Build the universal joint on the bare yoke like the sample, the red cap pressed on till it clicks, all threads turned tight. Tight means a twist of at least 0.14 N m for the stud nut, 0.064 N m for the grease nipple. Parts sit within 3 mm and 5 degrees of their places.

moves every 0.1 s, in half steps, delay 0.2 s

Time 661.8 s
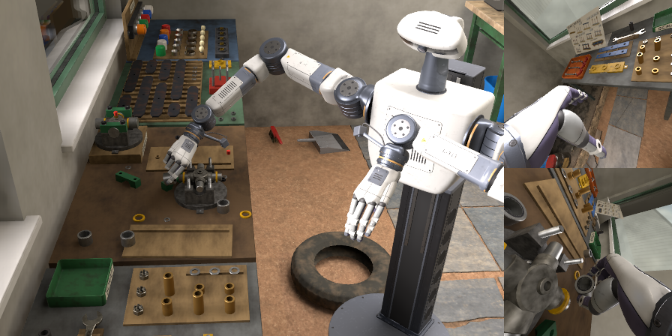C532 R431746633442581493494488401021t516522624i516571625m507544563r490542556l478541551e517667698 L562695508500600500566500575096t515512623i521394624m504394625r487393622l472396602e644660477

R498514524499494516500
R502518528500492520500
R508520531498492522500
R512514521499494514500
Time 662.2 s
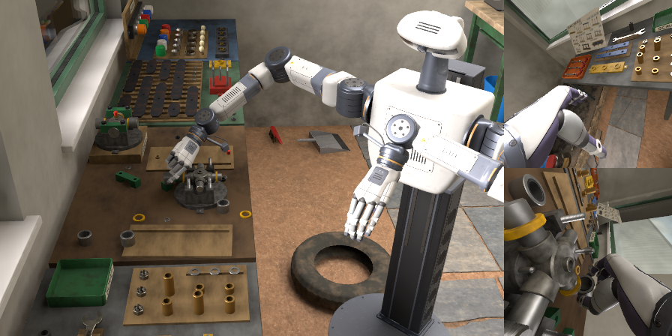C532 R430749639433574490500487401021t516522624i516571625m507544563r490542556l478541551e522676702 L562695508500600500566500575096t515512623i521394624m504394625r487393622l472396602e644660477

R513506509500498506500e525530512
Re510512505
hold
hold
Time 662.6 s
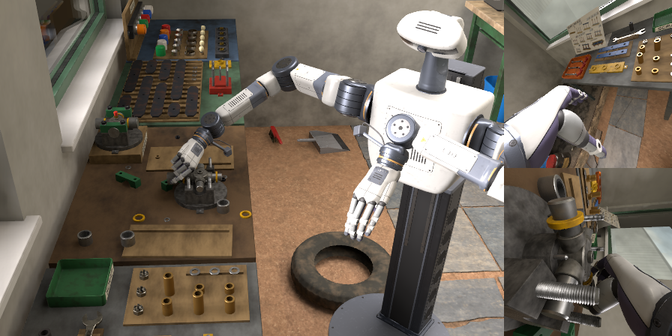C532 R433752642427567488505487401021t516522624i516571625m507544563r490542556l478541551e529686706 L562695508500600500566500575096t515512623i521394624m504394625r487393622l472396602e644660477

hold
hold
R502498500
hold
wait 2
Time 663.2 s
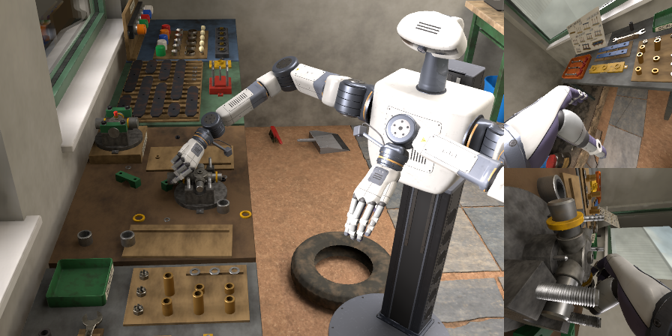C532 R433752642427568488505487401021t516522624i516571625m507544563r490542556l478541551e529686706 L562695508500600500566500575096t515512623i521394624m504394625r487393622l472396602e644660477

R502496500500498502500
R504496500500496502500
hold
hold
hold
